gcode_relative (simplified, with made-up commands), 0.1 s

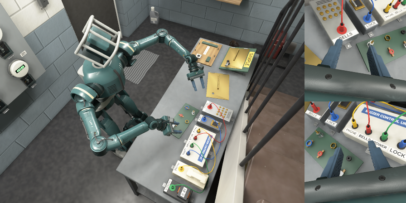R 586 -56 965, 59 51 -63, 65 -76 -1, 50. L 586 296 963, 59 -50 -64, -65 -76 0, 50. Base. Camera 776 -629 2099, -31 49 -82, 88 48 -5

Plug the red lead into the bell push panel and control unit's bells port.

T2 G91 G1 X-0.4 Y0.0 Z0.2
